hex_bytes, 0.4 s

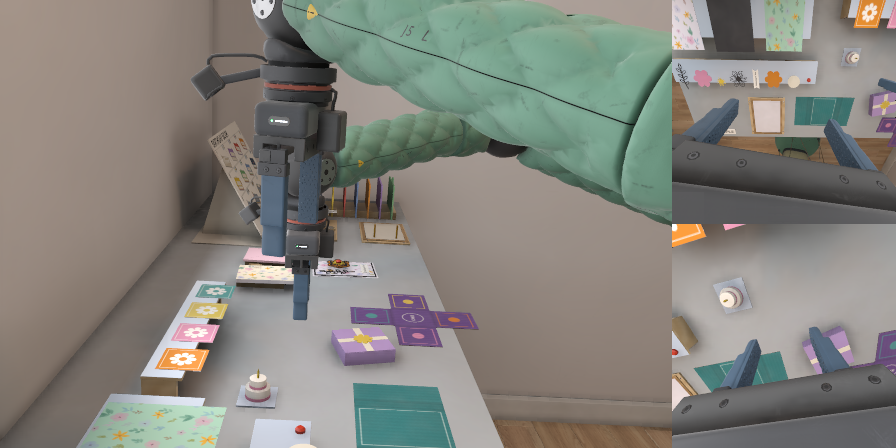R -32 373 895, 1 100 0, 0 0 100, 63. L -33 167 593, 0 100 0, 21 0 98, 110. Base. Camera 490, 1 27 96, 100 -6 0

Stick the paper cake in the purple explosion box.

A3949494A7E87FC8019568007F9802800800800000800800800
